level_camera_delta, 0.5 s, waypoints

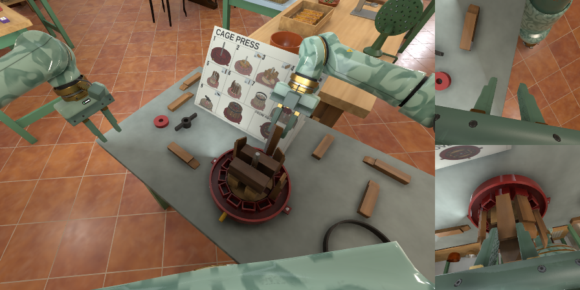R 170 431 354, -30 86 -41, 80 0 -60, 29. L -295 420 339, 21 96 -16, -62 1 -78, 35. Base. Camera 592, 0 82 58, 100 0 0

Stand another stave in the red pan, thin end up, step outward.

R493508495500502499471 L500500500
